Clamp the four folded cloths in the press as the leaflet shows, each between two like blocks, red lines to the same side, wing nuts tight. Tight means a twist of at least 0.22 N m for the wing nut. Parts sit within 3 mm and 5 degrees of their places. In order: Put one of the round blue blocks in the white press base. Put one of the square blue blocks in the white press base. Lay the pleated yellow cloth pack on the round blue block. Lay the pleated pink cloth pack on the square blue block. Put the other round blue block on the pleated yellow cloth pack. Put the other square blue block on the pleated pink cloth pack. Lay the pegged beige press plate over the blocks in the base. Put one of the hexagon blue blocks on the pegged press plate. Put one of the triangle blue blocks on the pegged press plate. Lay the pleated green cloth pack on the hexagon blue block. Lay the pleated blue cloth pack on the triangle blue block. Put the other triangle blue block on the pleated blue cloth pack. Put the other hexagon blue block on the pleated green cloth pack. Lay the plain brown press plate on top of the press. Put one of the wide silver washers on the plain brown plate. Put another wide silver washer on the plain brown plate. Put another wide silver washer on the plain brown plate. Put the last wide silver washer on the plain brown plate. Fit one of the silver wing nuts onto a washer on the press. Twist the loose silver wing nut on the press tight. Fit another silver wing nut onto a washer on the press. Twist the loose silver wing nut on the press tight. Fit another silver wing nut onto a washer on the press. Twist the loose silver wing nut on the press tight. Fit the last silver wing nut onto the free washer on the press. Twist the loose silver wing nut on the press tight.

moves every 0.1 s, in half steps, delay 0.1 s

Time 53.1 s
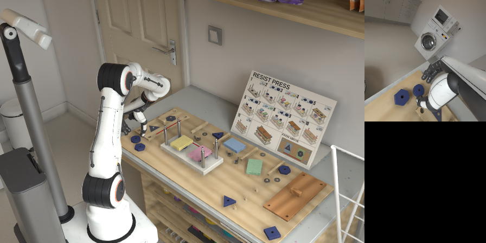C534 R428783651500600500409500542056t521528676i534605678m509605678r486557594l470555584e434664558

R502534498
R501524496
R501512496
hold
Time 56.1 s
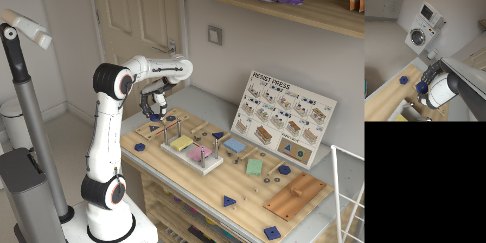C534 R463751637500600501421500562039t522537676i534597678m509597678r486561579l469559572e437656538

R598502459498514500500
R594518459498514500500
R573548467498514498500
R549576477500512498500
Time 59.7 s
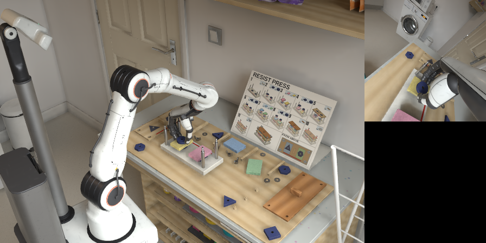C534 R483777629501600500431501573042t521536677i534599678m509598678r486561579l469559572e448660543

R499494496t500498500i500502500m500502500
R503478491t500495500i500505500m500505500r500499501l500499501
R507458483500502500500t500494500i500505500m500506500r500498506l501498505
R523444459500518500500t500495500r500498505l500498504
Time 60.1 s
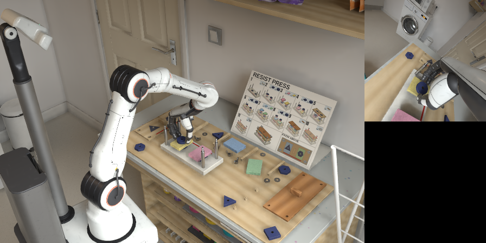C534 R483774628501600500431501573049t521532677i534603678m509602678r486560580l469559573e447659540

R539438432500534500500t500497500r500498509l501498508
R550438416500542500500r500500505l500499505
R554440412500544500500r500500505l501500504
R557446407498546500500r500500503l501500502
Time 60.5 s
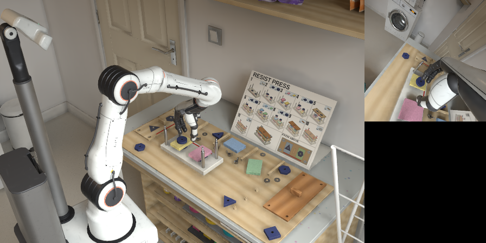C534 R494759611501600501456500590056t521528677i534605678m509605678r486559590l469556581e438653526

R559452405498546500500l501500502
R560474400498546500500r500499502l500500502
R561496398498546500500r500499502l500500502
R563516398496546501500l500499502
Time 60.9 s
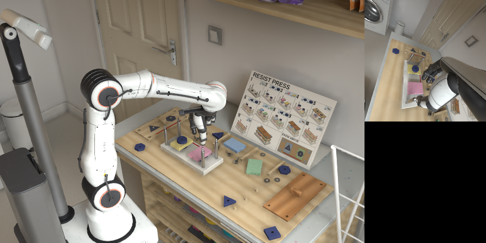C534 R505753593500600501485499599056t521528677i534605678m509605678r486558592l469556583e429650516

R561526398496546499500
R561532398496546499500
R561530398498546498500l501500500
R564530400498546498500
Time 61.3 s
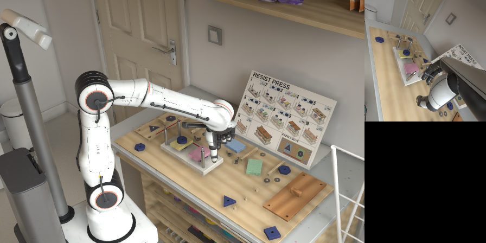C534 R520759568499600501525499597056t521528677i534605678m509605678r486557594l470555585e427650513

R562530400496548499500
R562530400496546499500
R562530400495546497500
R563532398497548496500
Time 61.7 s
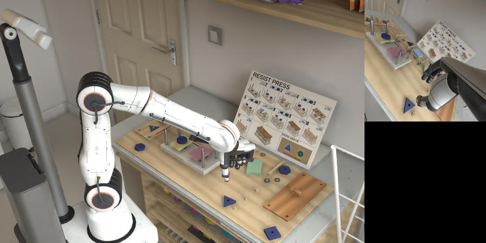C534 R533765546499600501557500582056t521528677i534605678m509605678r486557594l470555585e430650512

R562530400498546498500
R560530400496546499500
R562530400495546497500
R560530400495546497500
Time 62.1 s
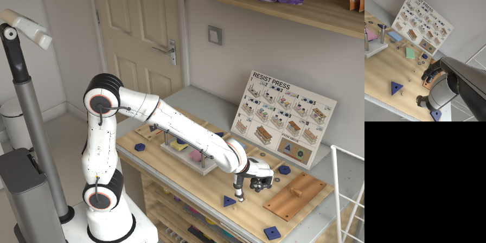C534 R545771527499600501579500561056t521528677i534605678m509605678r486557594l470555585e437651510

R560530404496546499500
R552528416498540498500
R541528434497530496500
R524528461495518497500
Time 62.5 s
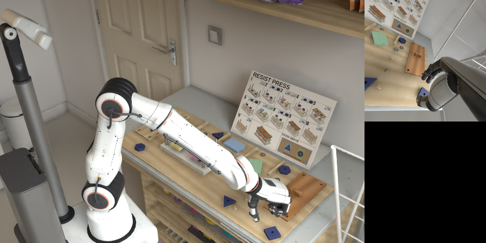C534 R558778506499600502595500532056t521528677i534605678m509605678r486557594l470555585e446654506

R511526482
R503516495
hold
hold
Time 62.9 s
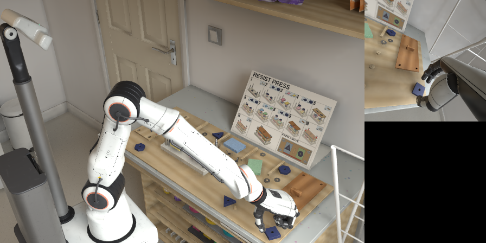C534 R559782504500600500596500529056t521528677i534605678m509605678r486557594l470555585e449655506

hold
hold
hold
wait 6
R498518502
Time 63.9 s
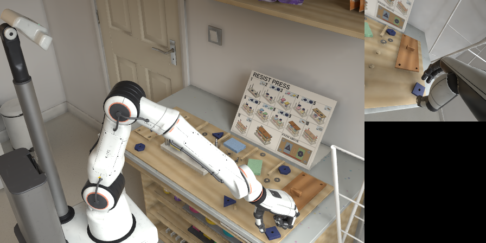C534 R559782504500600500596500529056t521528677i534605678m509605678r486557594l470555585e449655506

R498534502
R498536500
R500526500
R498514500
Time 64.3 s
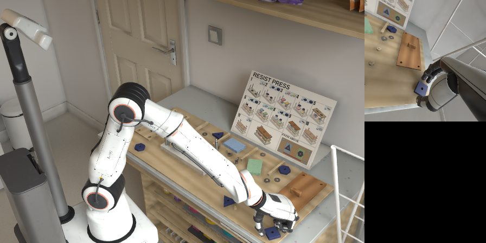C534 R560788504500600500596500529056t521528677i534605678m509605678r486557594l470555585e453657505

hold
Ri500501500
hold
Rt500502500i500498500m500497500
Rt500508500i500492500m500492500
R498502500t500501500i500499500m500499500
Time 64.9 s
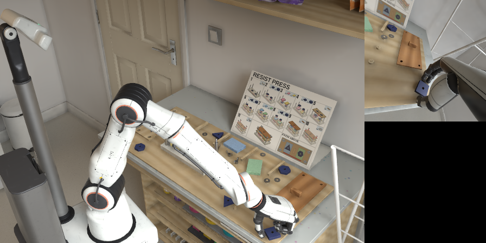C534 R560789504500600500596500529055t521528677i534604678m509604678r486557594l470555585e453656505

Rt501508499i500497499m500498499r500500499l500500499
Rt501514498i499495499m500496499r500500496l500500496
Rt501517497i499493499m500493498l501500496
Rr500500496l501501496
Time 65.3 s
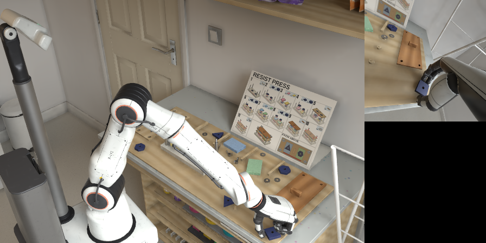C534 R559789504499600500596501529043t521534676i533598677m509598677r486557591l470556582e453657505

Rt501511498i500495499m500495499r500500496l501501496
Rr500500496
R498498500r500501496l500501497
R498480502t501512498r500501496l500501497
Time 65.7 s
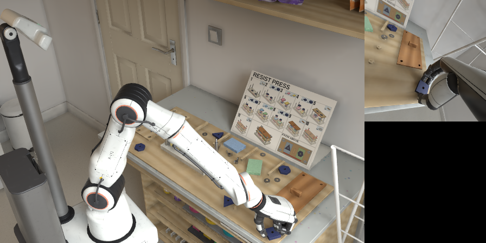C534 R559789504500600500596501529040t521537676i534597677m509597677r486557585l470557577e453656505

R497458507
R484436527500496500500i499494500m499494499r499501496l500501497
R468430552500492500500
R456440575500490500500
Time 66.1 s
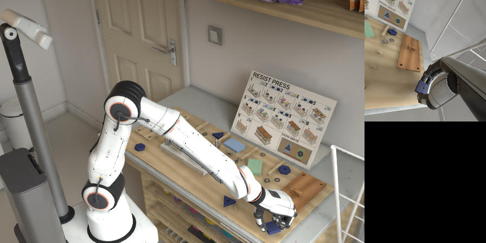C534 R557779508500600500595500531039t521537676i533597678m509598678r486558581l470558574e443653508

R450458586500488502500i499494498m500494498r500502499l500501499
R447466592500488502500
R445466595500488502500
R443466595502488502500i500494499r499502499
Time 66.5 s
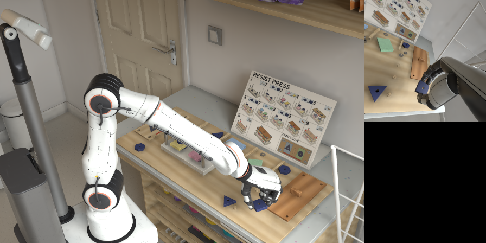C534 R547770527501600499592500538039t521537676i533597678m509597678r486560580l469559573e429650512

R445468593502488502500
R447466592502488502500
R445466595502488502500
R445466595502488502500
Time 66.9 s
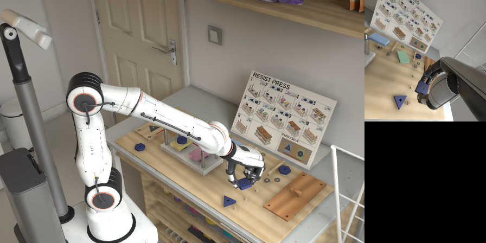C534 R534762549501600499588500547039t521537676i534597678m509597678r485561579l469559572e417650511

R447466594502488502500
R446466597502488502500
R445466595503490504500
R445468595502490502500
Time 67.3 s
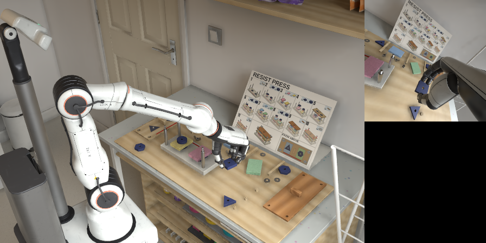C534 R524756567501600499585500553039t521537676i534597678m509597678r485561579l469559572e411650507

R446474597502488502500
R446484597502488502500
R444492597503488504500
R444502597502488502500
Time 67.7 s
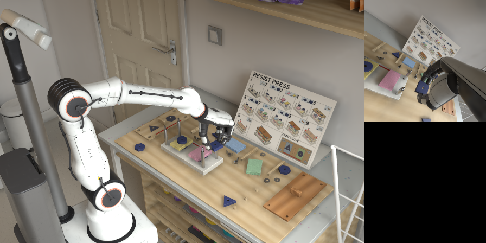C534 R513751588501600499580500559039t521537676i534597678m509597678r485561579l469559572e413650506

R447514594502488502500
R456544577504488501500
R467572554504490501500
R480586528502492502500
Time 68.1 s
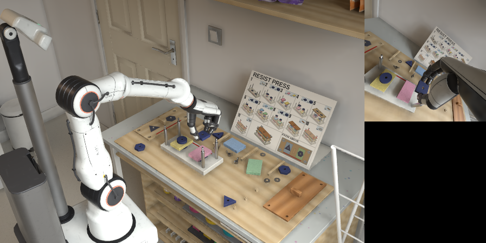C534 R503757606501600499575500566039t521537676i534597678m509597678r485561579l469559572e420650512

R493580509502494502500
R500562500504496501500
R499540496
R499518496
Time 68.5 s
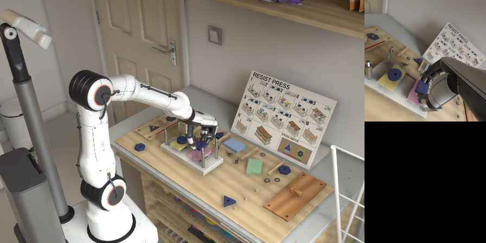C534 R501773609500600500572500569039t521537676i534597678m509597678r485561579l469559572e425650518

R500506498
hold
hold
hold
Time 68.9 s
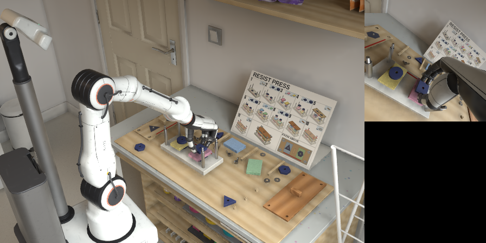C534 R501774609500600500572500569039t521537676i534597678m509597678r485561579l469559572e426650518

hold
R501498496
hold
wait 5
R500502498
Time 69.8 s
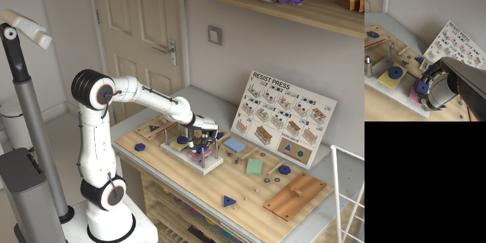C534 R501774609500600500572500569039t521537676i534597678m509597678r485561579l469559572e426650518

R500506498
R500508498
R500508498
R500508498
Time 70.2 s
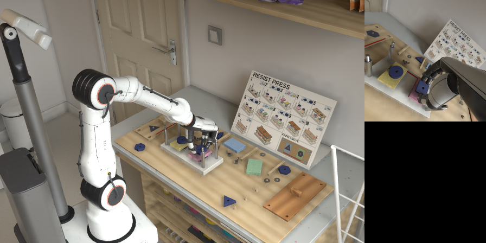C534 R501776609500600500572500569039t521537676i534597678m509597678r485561579l469559572e426650519

R500510500
R500506500
R500498498
hold
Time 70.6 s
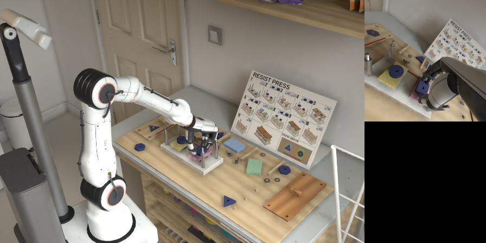C534 R501777609500600500572500569039t521536676i534597678m509597677r485561579l469559572e427650520

hold
hold
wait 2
Rt501509499i499495499m500496499
Rt500503500i500498500m500499500
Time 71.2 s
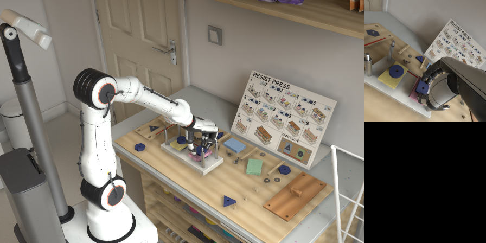C534 R501777609500600500572500569040t521536677i533597678m509597678r485561579l469559572e427650520

Rt500499500i500501500m500501500
R500498498i500501500m500501500
R500496498t500498500i500502500m500502500
R502494498t500498500i500503500m500502500
R502486498t500497500i500503500m500503500
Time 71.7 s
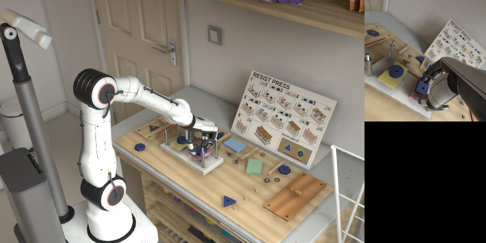C534 R501776609500600500572500569044t521534677i534599678m509599678r485561579l469559572e427650519

R500476500r500497504l501498503
R500474500i500501500r501496505l501497505
R498480498r500498508l501497508
R500490498r500499506
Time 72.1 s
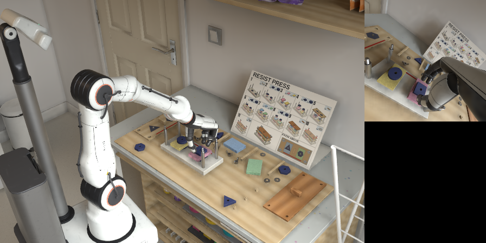C534 R501772609500600500572500569049t521532677i534601678m509602678r486558585l469556578e425650517

Rl500500504
Rr500500503l501500502
R500498498r500500503l501500503
R498496500t500503500i500497500m500497500r500500504l501500503
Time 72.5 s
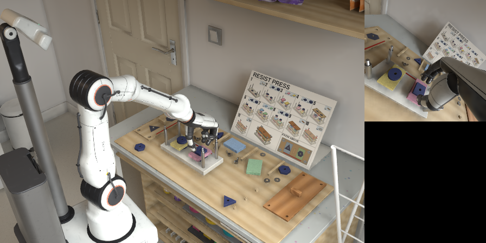C534 R502771609500600500572500569049t521531677i534602678m509602678r486557591l470556582e424650517

R492488512t500509500i500492500m500492500
R481476530t500503500i500499500m500499500l500500501
R467462554t501513497i499494498m500494498r500500498l500500498
R452454575t500503500i500496500m500496500r500500501l500499500
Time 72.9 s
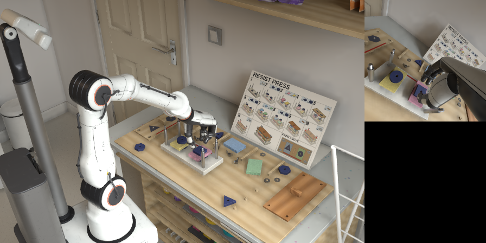C534 R498767615500600500573500569037t521539676i533597678m509597677r486557593l470556584e424650517

R444448589i500497500l501500501
R443448593t500499501i501498501m500497501
R441452595t501506499i500497500m500497499r500500499l500500499
R440462596500500502500t502518495i499491498m500492497r500500496l500500496
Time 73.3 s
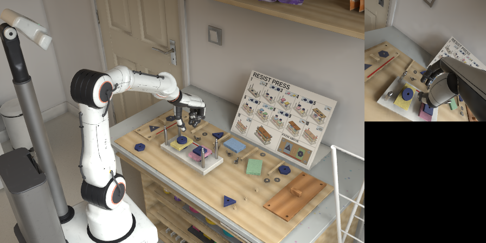C534 R485756636501600500573500569028t522543676i534592678m509591678r486557594l470555585e425651523

R439492594t500501500i500499500m500499500r500499500l500500499
R440524596t499493502m500502502r500500502l500500501
R445548591502500500500m500504502
R446558588
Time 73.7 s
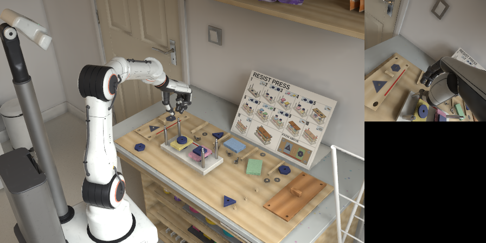C534 R474758655500600499573501568025t521544676i534590678m509590678r486557594l469555584e427654539

R446564587
R449564582
R457556568
R465546555
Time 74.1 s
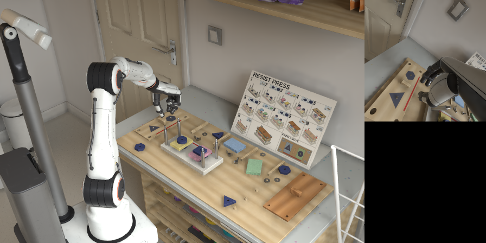C534 R463771674501600498573501568028t521542677i534591678m509591678r486557594l469555584e426663557

R478534534
R489526518
hold
R500502498
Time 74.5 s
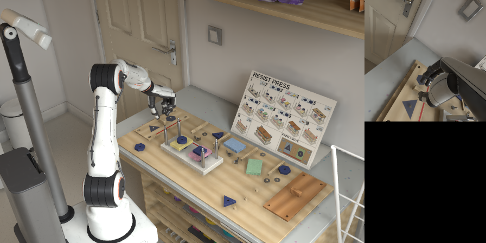C534 R458779681501600499573500568028t521542677i534591678m509591678r486557594l469555584e426667564

hold
hold
hold
hold
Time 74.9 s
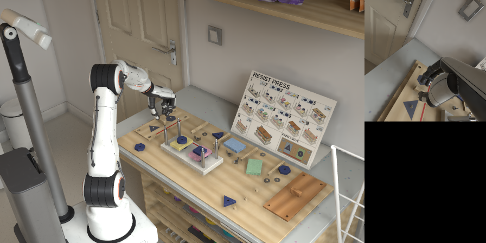C534 R458779681501600500573500568028t521542677i534591678m509591678r486557594l469555584e426666563

R500498498500502500500
hold
hold
hold
R500516498
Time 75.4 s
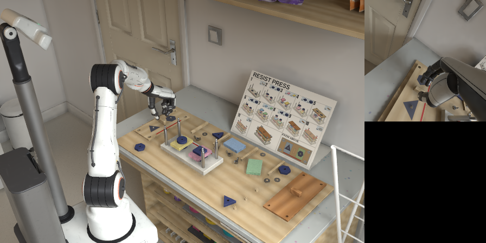C534 R458779681501600500574500568028t521542677i534591678m509591678r486557594l469555584e426667563

R500532498500500502500
R499536496
R501524496
R499514496
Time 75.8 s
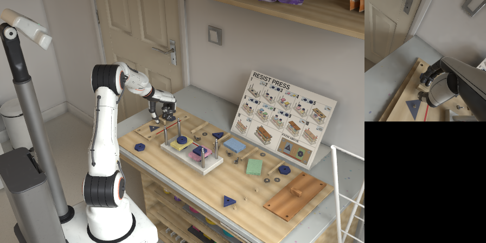C534 R458786681500600500574500568028t521542677i534591678m509591678r486557594l469555584e426669566

hold
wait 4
R500496498
hold
hold
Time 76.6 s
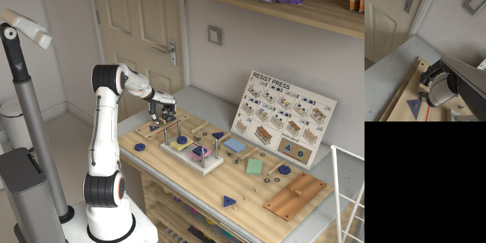C534 R458786681500600500574500568028t521542677i534591678m509591678r486557594l469555584e426669566

hold
Rt500506500i500495500m500495500
hold
Rt500506500i500495500m500494500
Rt500505500i500495500m500494500
Rt500505500i500495500m500494500
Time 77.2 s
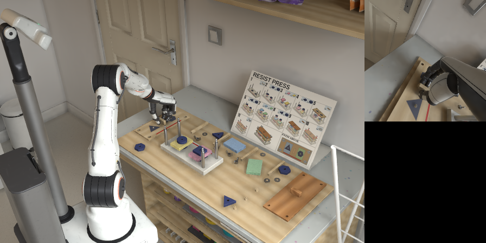C534 R458786681500600500574500568016t521548677i534585678m509585678r486557594l469555584e426669566

Rt500505500i500495500m500494500
Rt500502499i500499500m500498499
Rt501513495i499494497m499493496r500500498l501500499
Rt502526490i497489495m499488493r500500496l501501496
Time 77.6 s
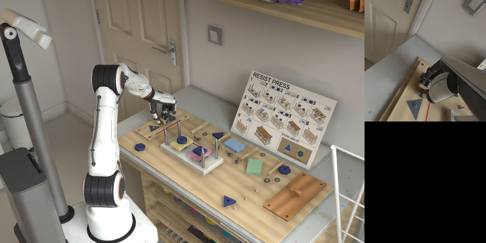C534 R458786681500600500574500568010t521550677i534582678m509582678r486557594l469555584e426669566

R500496498t504534487i497485494m499484492r500500496
Rt504532487r500500496l501501496
Rr500500496l501501497
Rr500500496l501501497
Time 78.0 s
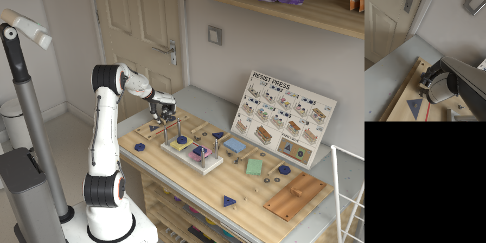C534 R458786681500600500574500568008t522552676i534581678m509581678r486557589l470557579e426669566

Rr500501496l500501497
Ri497485494r500501496l500501497
R500486498
R500468498r499501496l500501497
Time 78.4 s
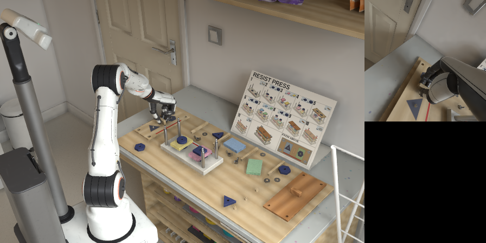C534 R458786681500600500574500568008t522552676i534581678m509581678r486558583l470558575e426669566

R500444498500498500500
R502422498500492500500
R503412493500482500500r500502498
R504418489500472500500
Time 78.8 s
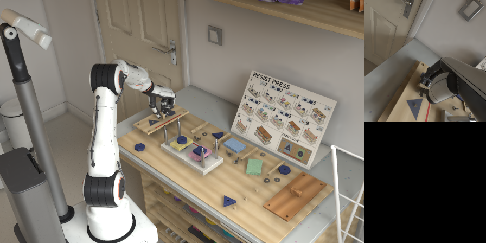C534 R458771681500600500569500572008t522552676i534581678m509581678r486559580l469559573e426664559

R507430483500466500500
R512436474500464500500
R520440464500462502500
R525444457500462502500
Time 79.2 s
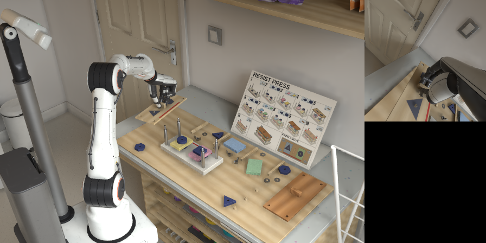C534 R460759677501600500550500586008t522552676i534581678m509581678r486560580l469559573e428658549

R526456451500464502500
R527462447500464502500
R531472442498466502500
R531480442498466502500
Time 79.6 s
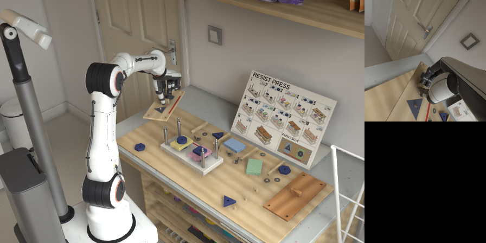C534 R466750667501600500525500597008t522552676i534581678m509581678r486560580l469559573e430654539

R532488440498464502500
R534494437500464502500
R535500435500464502500
R533502435498464500500
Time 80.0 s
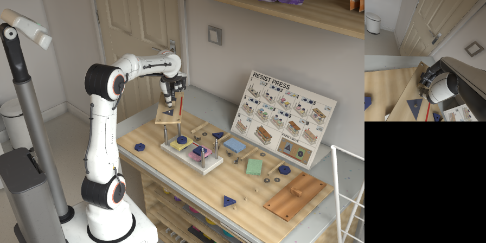C534 R474748652501600501495499600008t522552676i534581678m509581678r486560580l469559573e432653533

R533504435498464500500
R533502435498464502500
R535502435498462502500
R535504435496464503500
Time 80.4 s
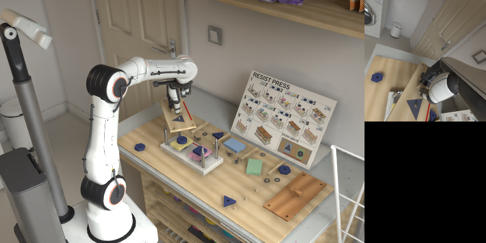C534 R480748641501600501471499596008t522552676i534581678m509581678r486560580l469559573e435653531

R535506435496464503500
R533506435496464501500
R532506438496464501500
R529506444496468503500
